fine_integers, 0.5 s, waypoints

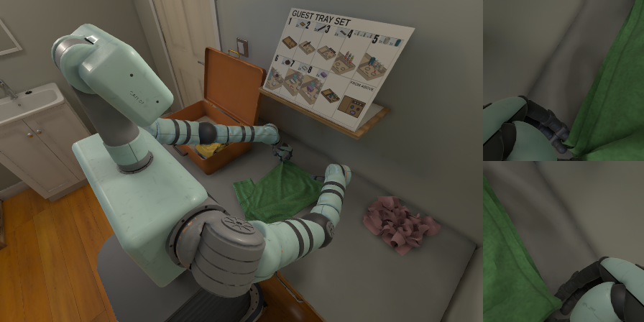R 615 -162 27, -9 -2 -100, 96 26 -9, 15, tips 13 26 105, 18 53 105, 3 53 105. L 615 99 25, -8 3 -100, -92 38 9, 16, tips 13 -25 104, 17 -54 105, 4 -53 105. Base. Camera -21 -378 836, 42 55 -72, 75 -66 -7
61527,-16169,2719,-18745,-24495,1089,1510,1263,2558,10453,1767,5317,10511,303,5338,10497,61491,9850,2457,17215,-25679,-1121,1590,1251,-2522,10427,1728,-5396,10472,359,-5348,10508,0,0,0

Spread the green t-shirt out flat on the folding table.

62838,-16568,2958,-19045,-24456,758,2784,1255,1785,10450,1770,6022,10513,300,6038,10500,62789,10201,2667,17530,-25659,-783,2785,1242,-1829,10422,1810,-6073,10530,357,-6041,10500,15,-3,0
